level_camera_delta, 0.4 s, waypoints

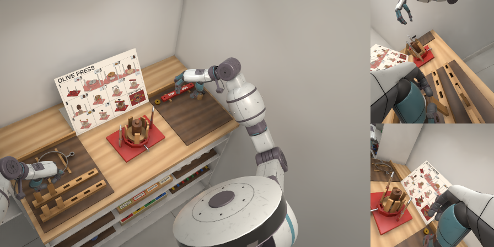R 181 1170 1029, -16 98 5, -94 -17 29, 45, tips 22 25 153, 34 90 155, 9 91 154. L -350 1312 595, 0 100 1, -74 1 -67, 8, tips 24 -37 133, 27 -75 135, 9 -54 83. Base. Camera 1430, 12 80 58, 99 -15 0

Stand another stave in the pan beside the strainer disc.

R500500500500500500499t500500500i500500500m500500500 L513442517500503500492t501494498i501506498m500500497 B500500500
